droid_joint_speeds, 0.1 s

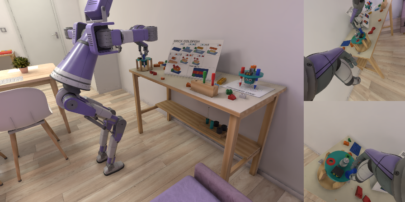R joints 123 9 -90 101 53 -92 90, 516 87 902, 0 -3 -100, 100 2 0, 14, tips 15 33 125, 24 62 125, 6 61 126, -10 43 56. L joints 106 105 -72 117 114 -57 -34, 392 383 924, 1 0 -100, -75 66 0, 39, tips 15 -20 124, 24 -74 125, 7 -74 125, -10 -40 66. Torso joints 332. Base. Camera -316 -1212 1168, 51 75 -43, 81 -59 -6

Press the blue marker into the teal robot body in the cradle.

[0.08, 0.02, 0.13, -0.02, 0.10, -0.04, -0.08, 0.82, 0.000, -0.011, 0.000, 0.003, 0.024, 0.000, 0.000, 0.024, 0.000, 0.000, 0.000, 0.000, 0.00, 0.00, 0.00, 0.00, 0.00, 0.00, 0.00, 0.59, 0.000, 0.000, 0.000, 0.000, 0.000, 0.000, 0.000, 0.000, 0.000, 0.000, 0.000, 0.000, 0.000, 0.000, 0.000, 0.00]
